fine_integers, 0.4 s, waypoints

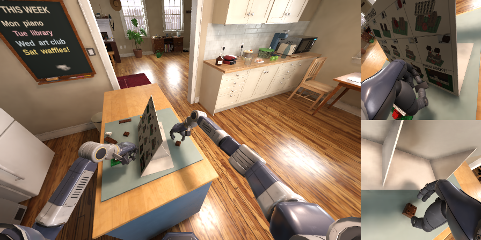R 637 8 936, 0 0 -100, 34 94 0, 45, tips 15 17 124, 24 76 126, 6 77 125, -10 40 66, -21 39 59. L 470 250 974, -1 0 -100, -92 39 1, 5, tips 17 -32 106, 18 -59 108, 6 -44 66, -10 -42 59, -21 -41 53. Base. Camera 119 0 1554, 75 -1 -66, -1 -100 0
63704,782,93576,5458,30905,33,4489,1518,1674,12443,2361,7628,12556,624,7699,12514,-957,4017,6620,-2093,3931,5948,47045,25042,97395,17319,-26134,-54,455,1735,-3171,10608,1827,-5857,10766,607,-4395,6616,-1011,-4186,5850,-2144,-4050,5330,0,0,0

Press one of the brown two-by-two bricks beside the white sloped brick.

63557,844,89395,5457,30915,26,4530,1531,1641,12447,2367,7645,12559,620,7716,12519,-1009,4017,6611,-2064,3934,5950,47049,25047,97389,17318,-26134,-56,235,1720,-3299,10464,1859,-5521,10613,605,-4414,6583,-1027,-4209,5771,-2103,-4048,5345,-2,1,0
